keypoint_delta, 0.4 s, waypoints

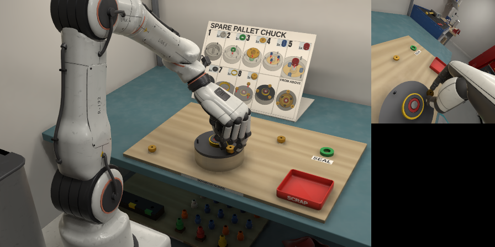R 87 686 1090, -1 100 -1, 87 0 -50, 8, tips 22 46 176, 22 87 177, 10 64 89, -15 61 79, -31 59 72. Base. Camera 776, -3 49 87, 100 6 0

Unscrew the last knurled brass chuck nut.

R499500498507500486498499516t499508498i501493498m500500500r500500500l501500500
